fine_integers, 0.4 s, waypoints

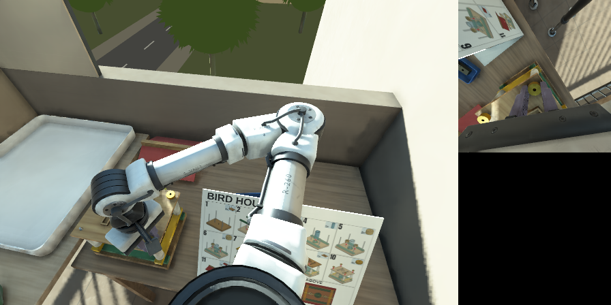R 433 223 173, 0 0 -100, -89 45 0, 25. Base. Camera 250 7 712, 68 6 -73, 9 -100 0
43306,22337,17337,-16423,26742,-33,2465,0,0,0

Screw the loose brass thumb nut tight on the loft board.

43319,22317,17330,-2403,31233,94,1330,12,-3,1
